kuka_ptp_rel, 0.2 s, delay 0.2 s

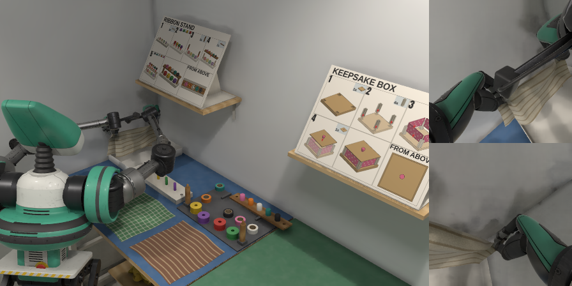R joints 107 33 -79 59 60 -35 13, 848 -206 172, 51 -4 -86, 82 33 47, 0, tips 16 36 123, 21 47 125, 7 47 126, -12 47 122, -28 49 109. L joints 117 -5 -90 62 39 -92 97, 704 -72 178, 38 7 -92, -80 -48 -37, 0, tips 15 -44 124, 21 -58 125, 4 -56 125, -13 -52 122, -27 -54 109. Torso joints 113. Base. Camera -1200 -676 1165, 88 7 -47, 8 -100 1

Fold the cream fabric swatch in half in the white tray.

R: PTP_REL {A1 0.02, A2 0.22, A3 0.01, A4 0.36, A5 -0.14, A6 -0.07, A7 0.21}
L: PTP_REL {A1 0.06, A2 0.04, A3 0.02, A4 0.21, A5 0.00, A6 -0.15, A7 0.08}
L: GRIP(0.5)
SET_base({forward 11.9, left -7.0, turn_left 0.00})
